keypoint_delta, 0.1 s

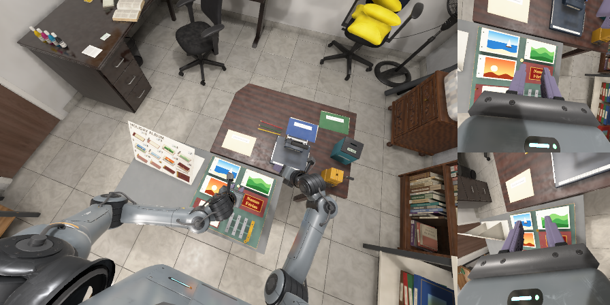R 240 781 218, -25 83 50, 84 44 -31, 44. L 39 784 130, 32 84 44, 91 -14 -39, 32. Base. Camera 1097, 0 93 36, 100 0 0

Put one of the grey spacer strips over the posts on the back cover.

R500521500 L500521500 B500500500
